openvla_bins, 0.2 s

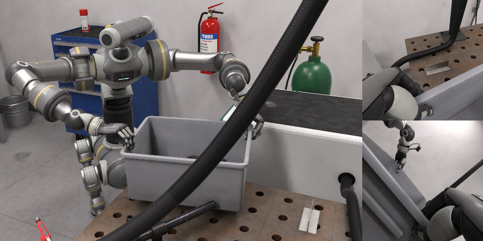R -167 85 1232, 58 81 10, 78 -52 -34, 0, tips 14 31 104, 18 43 104, 6 43 104, -10 44 103, -23 50 91. L 236 60 1280, -26 96 -5, -94 -25 22, 0, tips 13 -31 104, 18 -42 105, 4 -41 103, -11 -41 103, -23 -40 92. Camera 784, -2 -91 -41

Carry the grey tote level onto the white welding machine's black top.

128 126 127 128 128 128 0 128 128 128 128 128 128 128 128 128 128 128 128 128 128 128 128 127 127 128 128 128 0 128 128 128 128 128 128 128 128 128 128 128 128 128 128 128
